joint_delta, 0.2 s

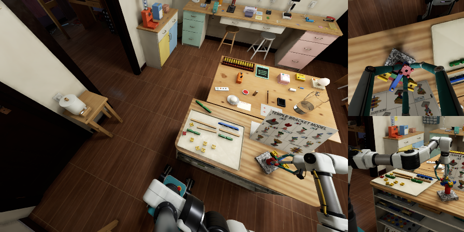R joints 119 76 -107 94 100 -87 -36, 570 -528 156, 9 11 -99, 58 80 14, 29, tips 0 -20 198, 20 9 199, -19 9 199. Torso joints 259. Base. Camera 137 22 1006, 41 25 -88, 50 -87 -1

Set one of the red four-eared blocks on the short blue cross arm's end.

R497497498499499499506485t500501499i493498498m506498498 B500500500
